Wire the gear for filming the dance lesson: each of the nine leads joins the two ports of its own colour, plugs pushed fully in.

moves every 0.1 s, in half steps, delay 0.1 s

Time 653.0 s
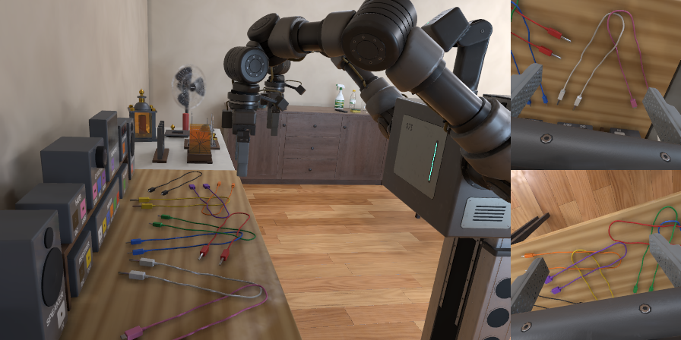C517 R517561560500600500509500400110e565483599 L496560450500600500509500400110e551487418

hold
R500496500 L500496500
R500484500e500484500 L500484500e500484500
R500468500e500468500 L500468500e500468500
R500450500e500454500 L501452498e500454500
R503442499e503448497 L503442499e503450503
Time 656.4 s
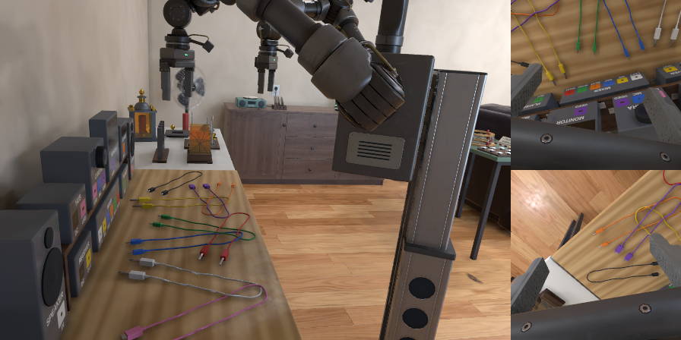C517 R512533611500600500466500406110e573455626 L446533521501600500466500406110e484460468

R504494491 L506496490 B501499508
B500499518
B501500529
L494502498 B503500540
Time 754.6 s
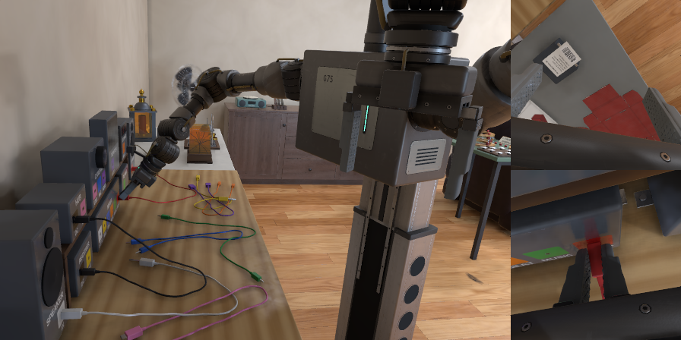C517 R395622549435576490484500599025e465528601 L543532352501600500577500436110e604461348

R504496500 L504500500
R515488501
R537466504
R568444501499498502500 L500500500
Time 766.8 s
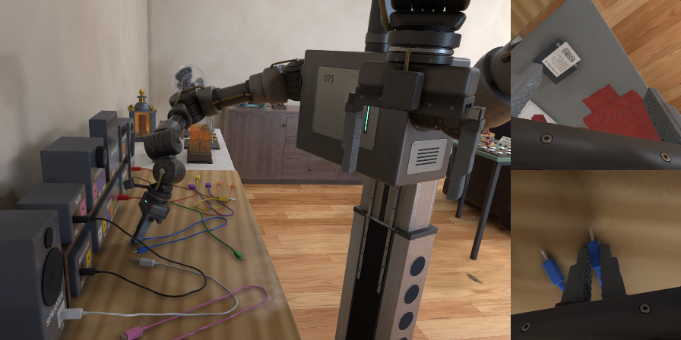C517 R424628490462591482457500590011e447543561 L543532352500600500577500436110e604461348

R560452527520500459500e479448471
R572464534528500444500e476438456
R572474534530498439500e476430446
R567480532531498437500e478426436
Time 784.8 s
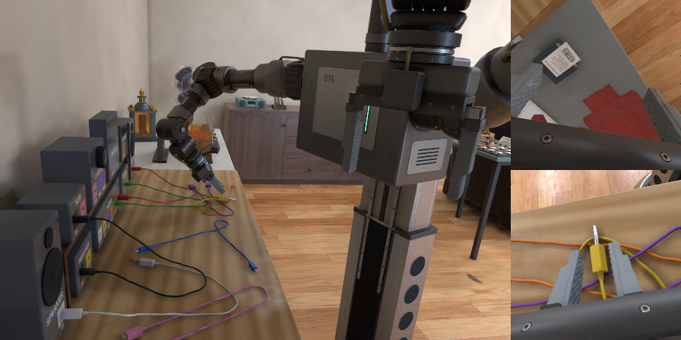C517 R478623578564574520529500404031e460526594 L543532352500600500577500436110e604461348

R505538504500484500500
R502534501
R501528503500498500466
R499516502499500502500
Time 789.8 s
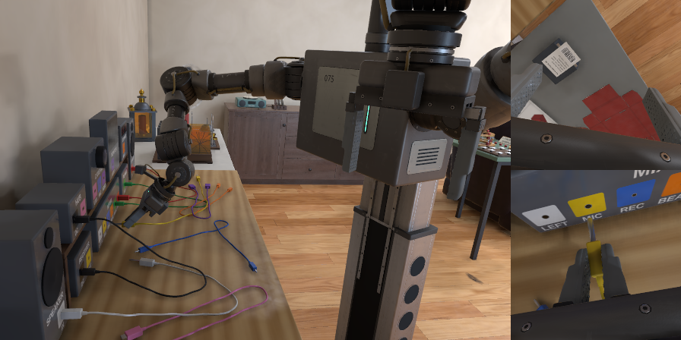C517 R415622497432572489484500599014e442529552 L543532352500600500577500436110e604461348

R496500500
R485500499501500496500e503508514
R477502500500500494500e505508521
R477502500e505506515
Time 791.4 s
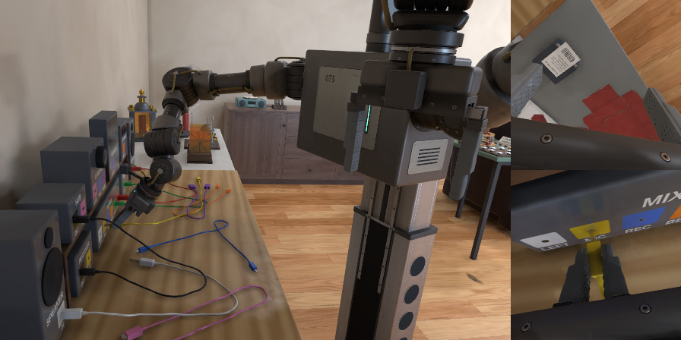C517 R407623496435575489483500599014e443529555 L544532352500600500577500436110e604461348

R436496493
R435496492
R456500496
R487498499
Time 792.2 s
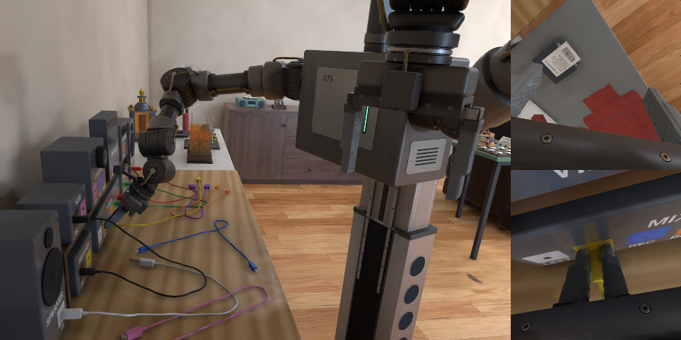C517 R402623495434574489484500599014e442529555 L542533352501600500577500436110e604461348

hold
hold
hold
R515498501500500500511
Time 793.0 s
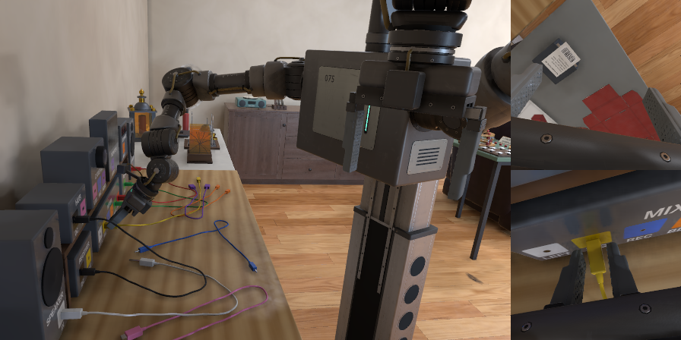C517 R404622496434574489484501599025e443529555 L544532352500600500577500436110e604461348

R520480503
R547456505500498500500
R575436499500490500500e498466510
R592430488502478501500
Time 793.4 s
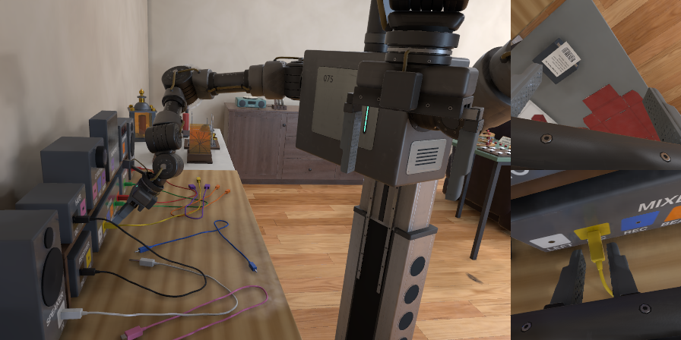C517 R412616496434574487482501598025e443526557 L543533352500600500577500436110e604461348

R594448468502460501500
R588476450500446500500
R572514440501440498500
R555540440500442500500
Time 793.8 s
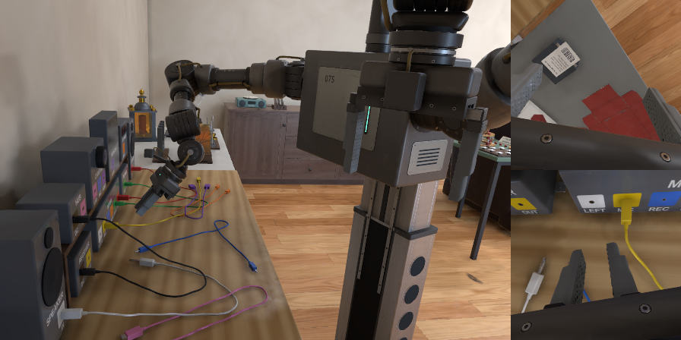C517 R429610488441574468453500588025e444525563 L543533352500600500577500436110e604461348

R536558452500454500500
R519562469497470501500e513550516
R508544484e507530505
R502520494e504514501
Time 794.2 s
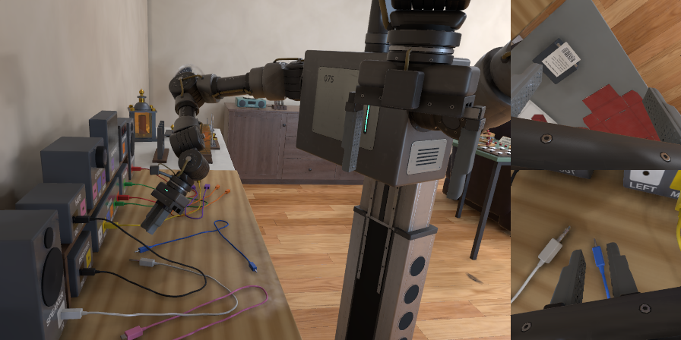C517 R434620481449574456435500576025e446534566 L543532352500600500577500436110e604461348

hold
hold
hold
hold
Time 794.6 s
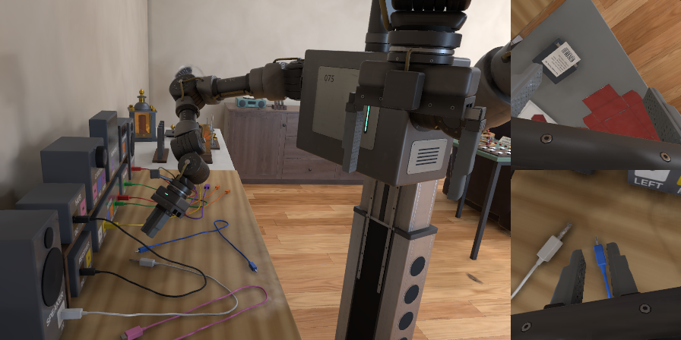C517 R434621481450574456434500575025e447535567 L543532352500600500577500436110e604461348

R495516496500496500500
R490532492500494500500
R490542492502494501500
R493540495500496500500
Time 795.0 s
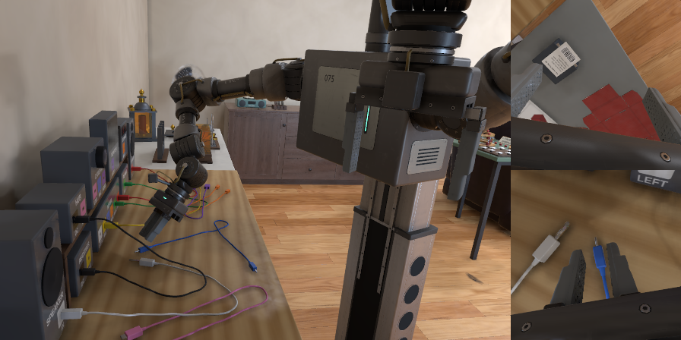C517 R432626480451574455432500573025e447538565 L543532352500600500577500436110e604461348

R499534497500496500500
R502528501
R502516501
R500506500
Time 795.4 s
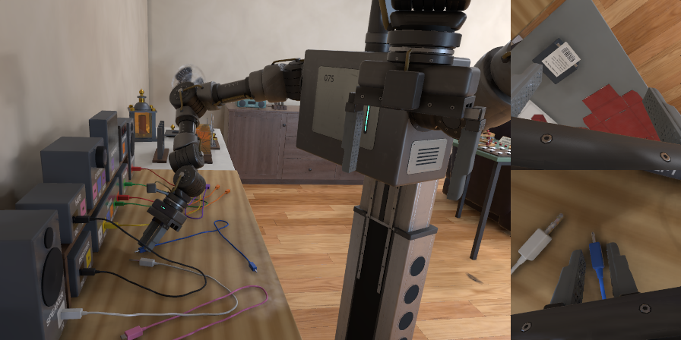C517 R432631480452574454431500572025e448541565 L543532352500600500577500436110e604461348

hold
R498500499500500500475
hold
hold
hold
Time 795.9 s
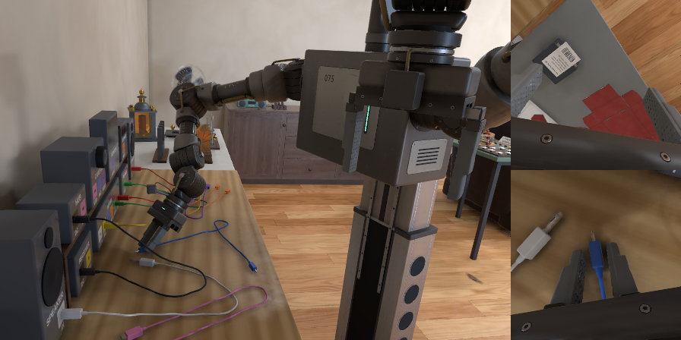C517 R432631480452574454431500572014e448541565 L543532352500600500577500436110e604461348

hold
hold
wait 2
R502464505500504500500
R502428518500510500500
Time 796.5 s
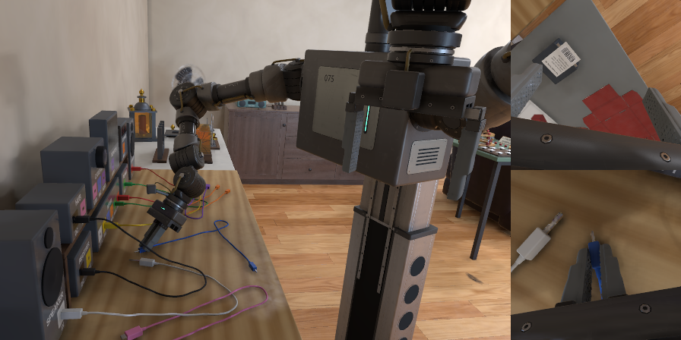C517 R432630480451574454431500573011e448540565 L543532352500600500577500436110e604461348

R491406550500526500500e497434535
R480414586500544500500
R461442613500560500500
R444476622500568500500
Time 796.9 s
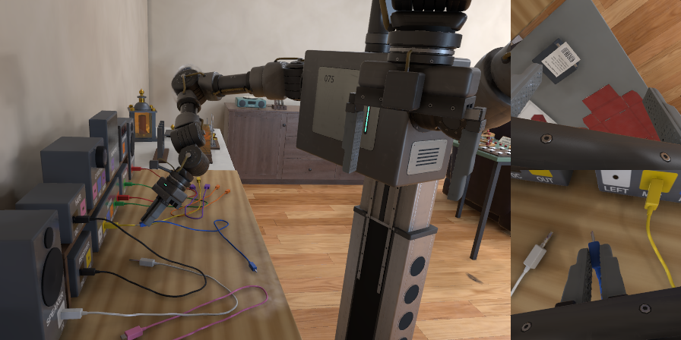C517 R429614494441574467452501588011e448529573 L543532352500600500577500436110e604461348

R422516607502562501500e498492499
R409542581501550503500e497508492
R416554545502530501500e498518484
R439546515e497518486
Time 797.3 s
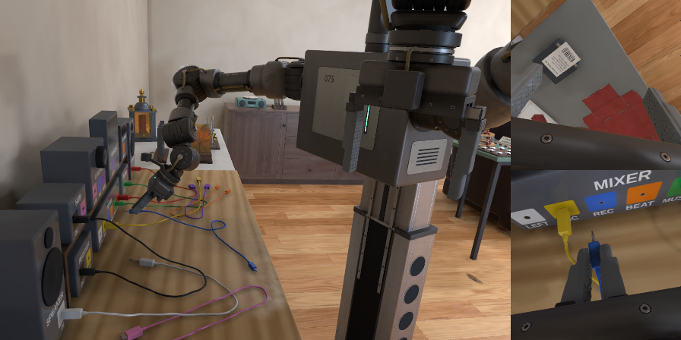C517 R413619510433574488483500599011e448529573 L543532352500600500577500436110e604461348

R465530502e498512489
hold
hold
hold
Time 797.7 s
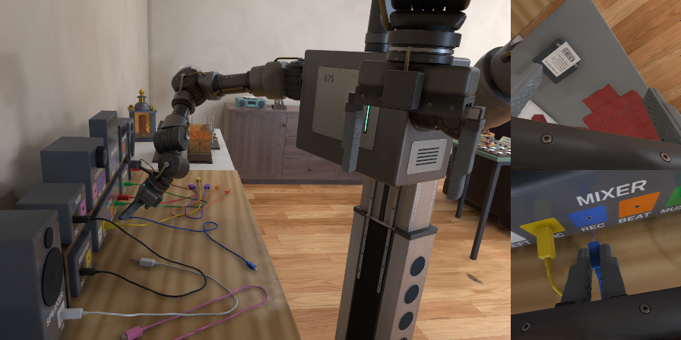C517 R409623510433574489484500599011e448531571 L543532352500600500577500436110e604461348

hold
hold
R490500498
R480500497
R476498495
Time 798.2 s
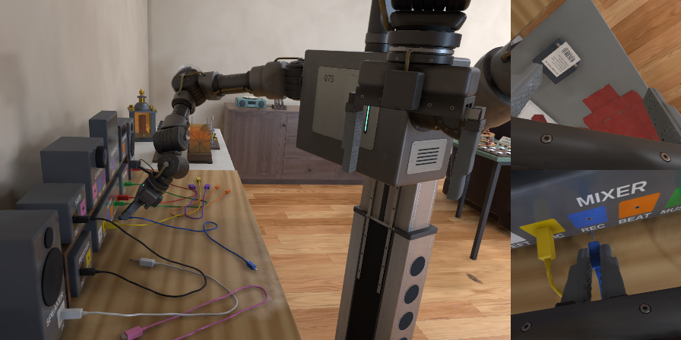C517 R407623510433574489484500599011e447530571 L543532352500600500577500436110e604461348

R478498496
R478498496
R475500497499500502500
R474500496
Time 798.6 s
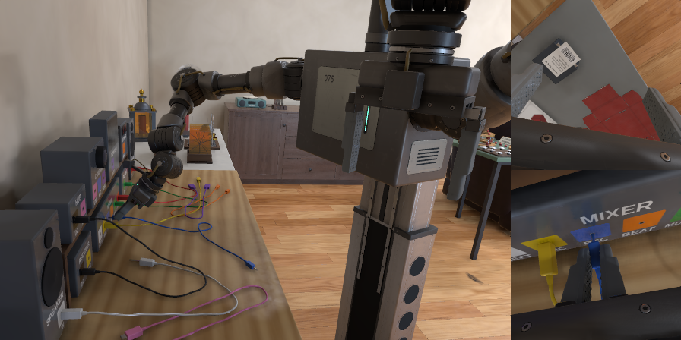C517 R403623509434574489484500599011e447530570 L543532352500600500577500436110e604461348

R467500496
R464500495
R457500494
R464500495
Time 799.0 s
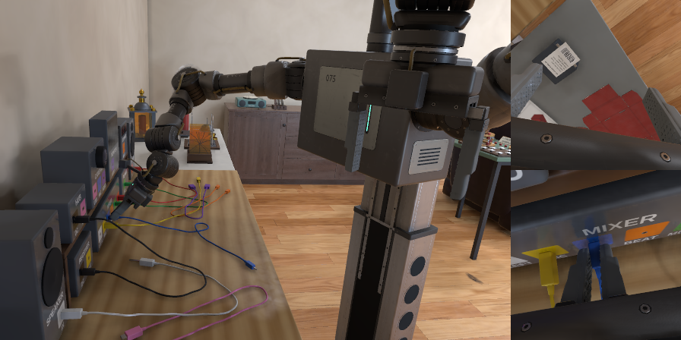C517 R401623509435575489483500599011e447530569 L544532352500600500577500436110e604461348

R465500497
R479500498
R494500500
R502500501
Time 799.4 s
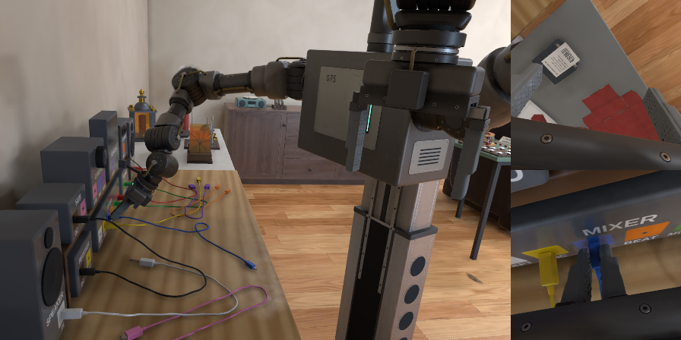C517 R401623509434575489483500599011e447530569 L544532352500600500577500436110e604461348

R504500501
R504500500
hold
hold
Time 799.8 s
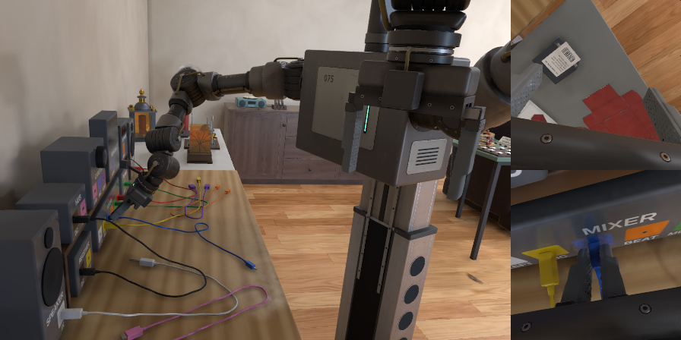C517 R401623509433573489484500599011e447531570 L543532352500600500577500436110e604461348

hold
R504498500500500500511
hold
hold
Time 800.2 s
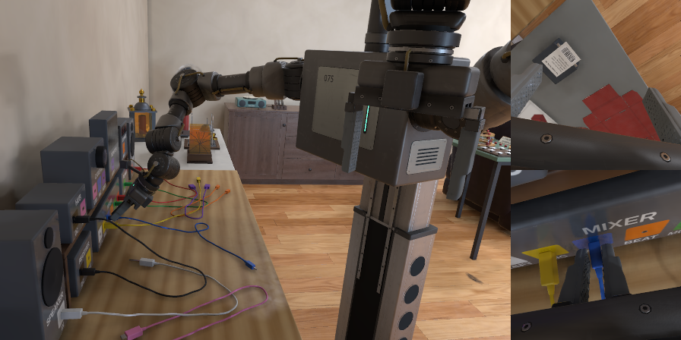C517 R402623509433573489484500599022e447531570 L543532352500600500577500436110e604461348

R502500501
R514490503e499490502
R535470505
R560450493499500497500
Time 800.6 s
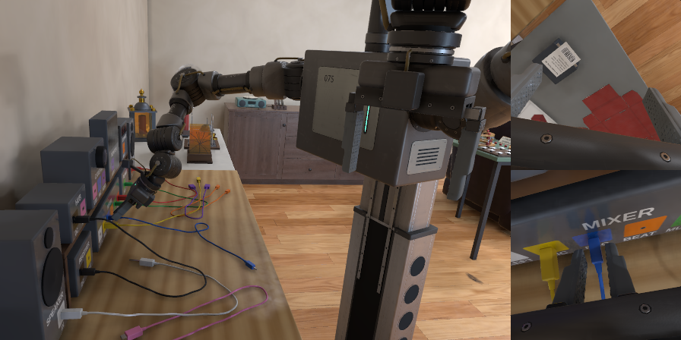C517 R405620509433573489484500599022e447529571 L543533352500600500577500436110e604461348

R580440471498500495500
R588444444497500490512e474474428
R585460419497500486500e464476388
R580474402498500482500e465478362
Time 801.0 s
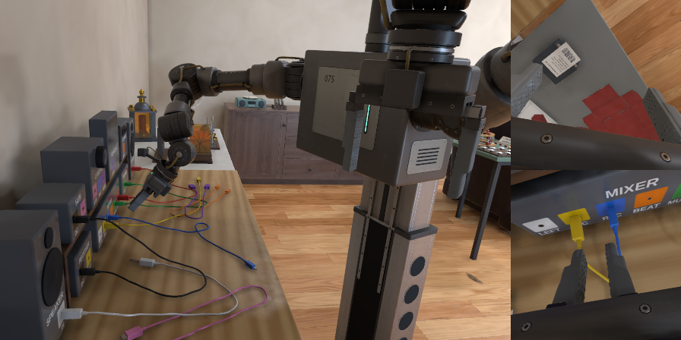C517 R421610500437577487483504599027e443524561 L543532353500600500577500436110e604461348

R581486396499500480500e475460338
R580494394501502485500e489444307
R576502397505506491500e510440281
R563516398508510501500e537458270
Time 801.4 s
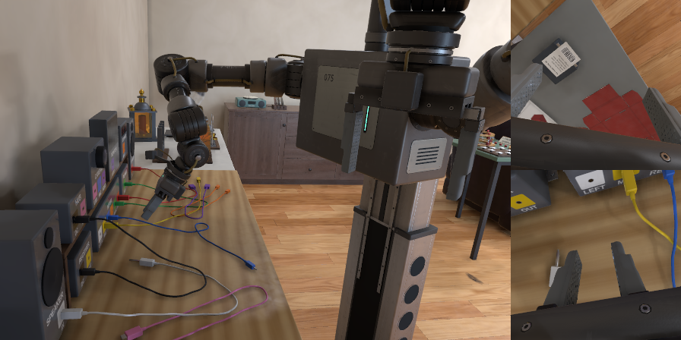C517 R436609480445583487485505599034e441516526 L543532352500600500577500436110e604460347

R540538402509512514500e565490266
R517550417507512522500e575520306
R503558441500508522500e560548373
R498548471497504514500e536550441
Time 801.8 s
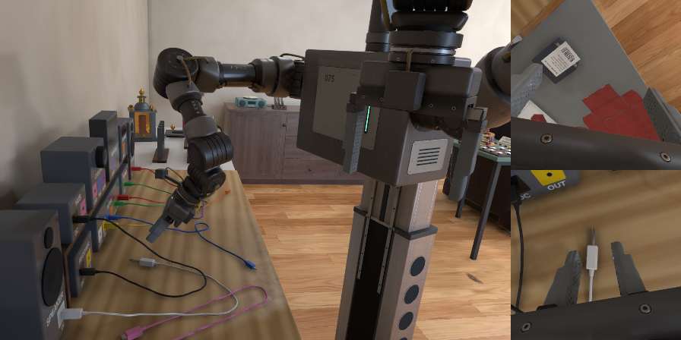C517 R441617464435576495492499600034e453518489 L543533352500600501577500436110e604461348

R499528491
hold
hold
hold
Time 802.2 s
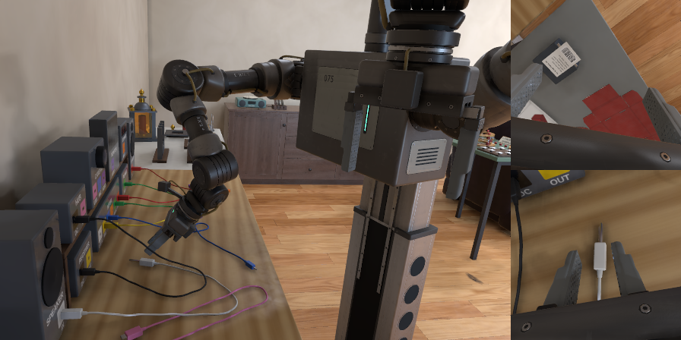C517 R441621463433574495492500600034e455522487 L543532353500600500577500436110e604461348

hold
hold
R493516502
R487530501502500501500
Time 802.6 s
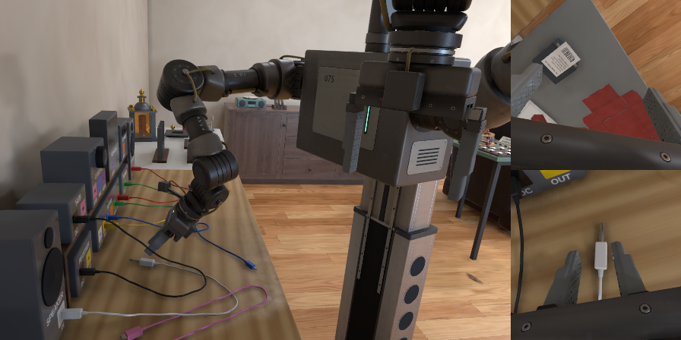C517 R440622463433574495492500600034e455522487 L543532352500600500577500436110e604461348

R487542501
R492540499
R498536499
R500526500e498528510
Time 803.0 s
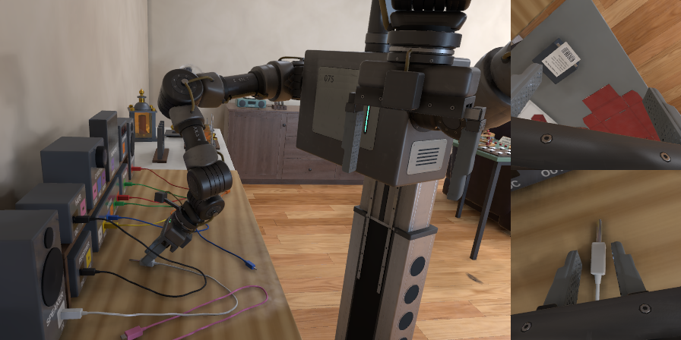C517 R438629463433574496492499600034e455529488 L543533352500600500577500436110e604461348

R500514500
R499506502
hold
R500502500500500500466
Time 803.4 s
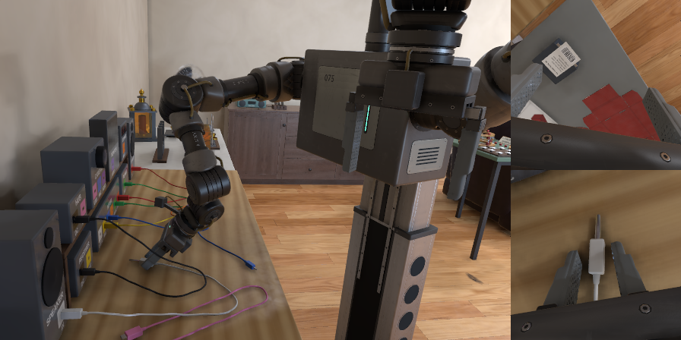C517 R438631463433574495492500600034e455531489 L543532352500600500577500436110e604461348

hold
hold
hold
hold
hold
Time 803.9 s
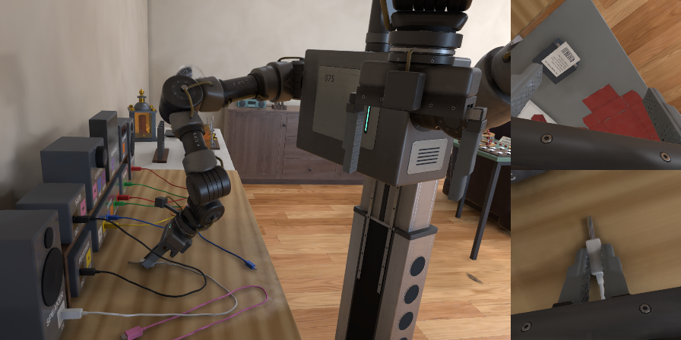C517 R439631462433574495492500600014e455531489 L543532352500600500577500436110e604461348

hold
hold
R498470506
R498436512500498500500
R491410535500496500500
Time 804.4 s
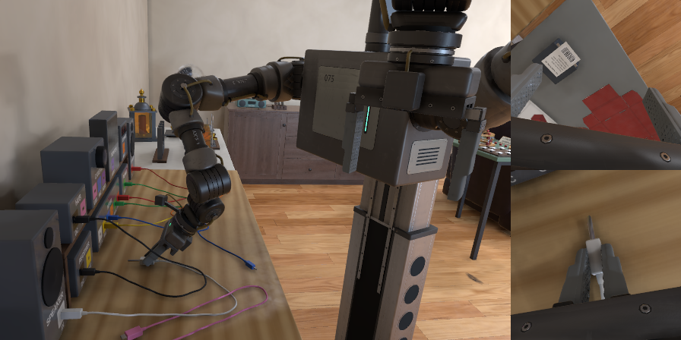C517 R438626463433574495492500600014e454527490 L543533352500600500577500436110e604461348

R483412562500494500500
R465438590500492500500e453434589
R449476600500492500500e451464622
R432520583500492500500e451514655
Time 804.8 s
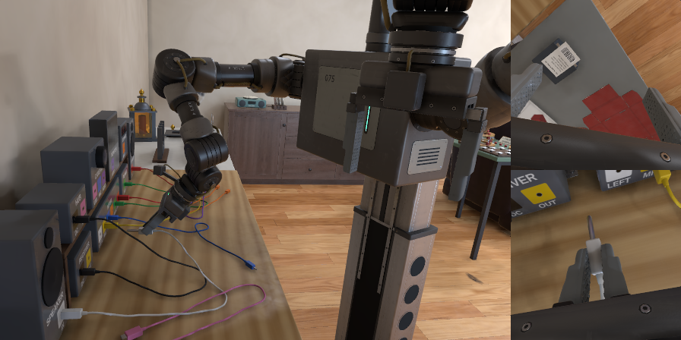C517 R434614476433574492487500599014e448516500 L543533352500600500577500436110e604461348

R422544551e462556665
R427550523e481568632
R442540506499498502500e495554584
R469524497
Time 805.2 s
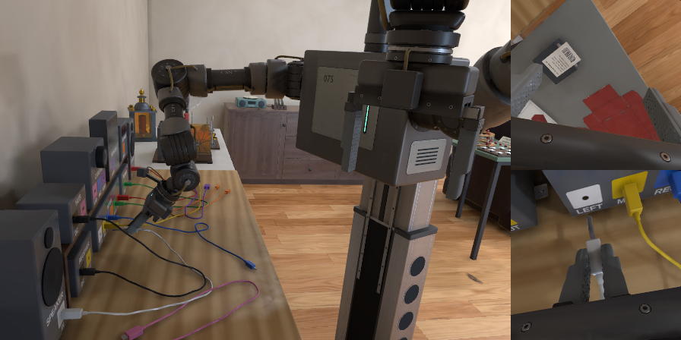C517 R419622485434574490485499599014e441525531 L543532353500600500577500436110e604461348

hold
hold
R501500498
hold
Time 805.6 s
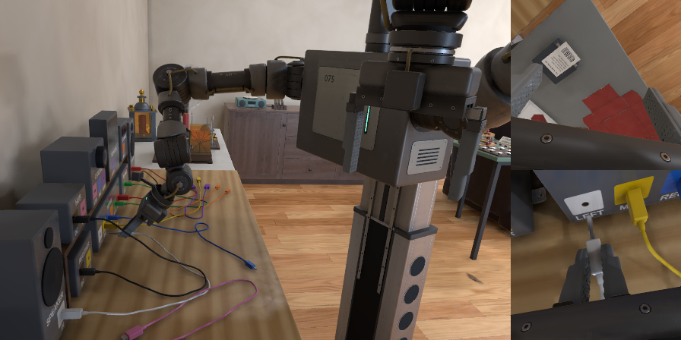C517 R418623484433574490484500599014e441526533 L543532352500600500577500436110e604461348

R494500498501500498500
R486500497500500496500e501502515
R484500496500500496500e500502517
Re499502513
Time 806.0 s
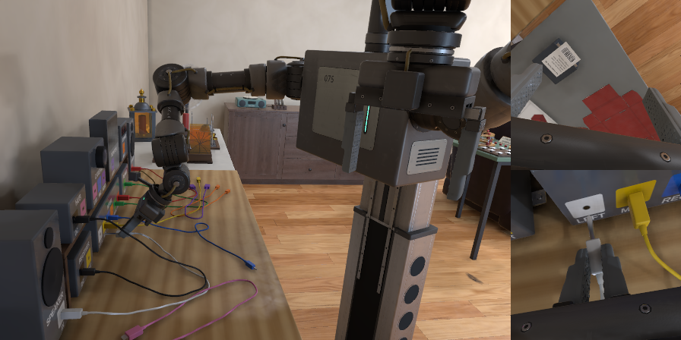C517 R415623484435575490484500599014e441526534 L543533352500600500577500436110e604461348

hold
hold
hold
R494498498e502506505
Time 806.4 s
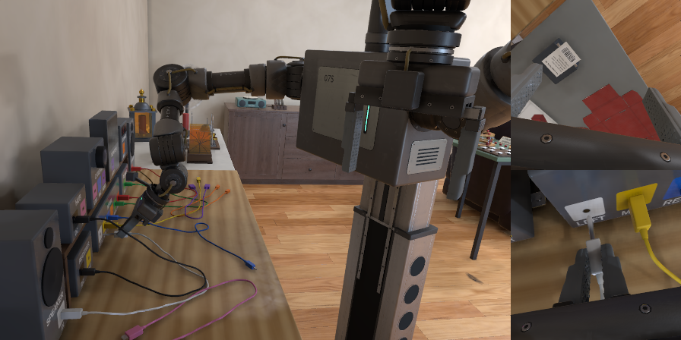C517 R415623484435575489484500599014e441526535 L543532352500600500577500436110e604461348

R487496495e499508513
R478498496e502512516
R472498496e503510514
R467500496e502502507
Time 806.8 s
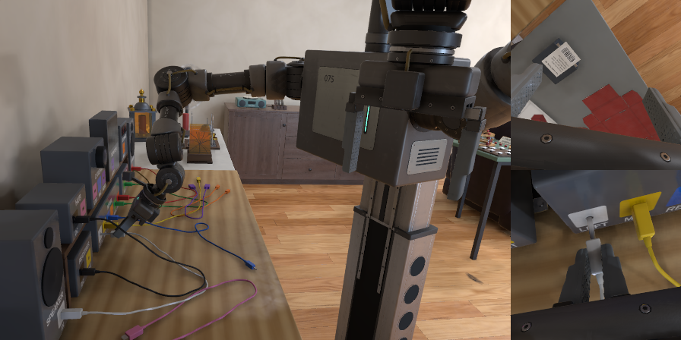C517 R412623483435575490484500599014e441528536 L543532352500600500577500436110e604461348

R468500494e499496502
R464500495e501496498
R462500494e501498496
R452500492e501500498
